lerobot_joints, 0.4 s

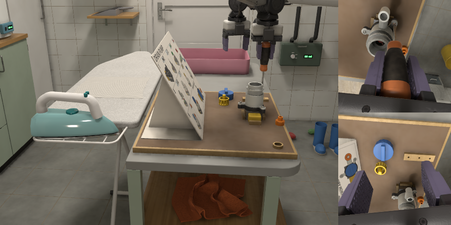R joints 60 41 -77 85 -112 81 75, 560 -260 218, 0 0 -100, -52 -85 0, 70. L joints 79 -12 -111 86 80 -71 57, 360 -178 234, 0 0 -100, -70 -71 0, 29. Torso joints 601. Base. Camera -378 854 523, 72 -59 -38, -64 -77 -1
{"right_j1.pos": 59.9, "right_j2.pos": 40.9, "right_j3.pos": -76.7, "right_j4.pos": 84.7, "right_j5.pos": -111.9, "right_j6.pos": 80.9, "right_j7.pos": 74.6, "right_grip.pos": 74, "left_j1.pos": 78.6, "left_j2.pos": -11.9, "left_j3.pos": -110.8, "left_j4.pos": 85.9, "left_j5.pos": 79.8, "left_j6.pos": -71.1, "left_j7.pos": 56.7, "left_grip.pos": 31, "t1.pos": 601.0, "forward.pos": 0.0, "left.pos": 0.0, "turn_left.pos": 0.0}

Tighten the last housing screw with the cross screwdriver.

{"right_j1.pos": 59.8, "right_j2.pos": 40.8, "right_j3.pos": -76.8, "right_j4.pos": 84.7, "right_j5.pos": -111.9, "right_j6.pos": 80.8, "right_j7.pos": 74.6, "right_grip.pos": 74, "left_j1.pos": 75.9, "left_j2.pos": -11.1, "left_j3.pos": -107.9, "left_j4.pos": 85.7, "left_j5.pos": 76.9, "left_j6.pos": -74.2, "left_j7.pos": 109.6, "left_grip.pos": 0, "t1.pos": 601.4, "forward.pos": 0.0, "left.pos": 0.0, "turn_left.pos": 0.0}
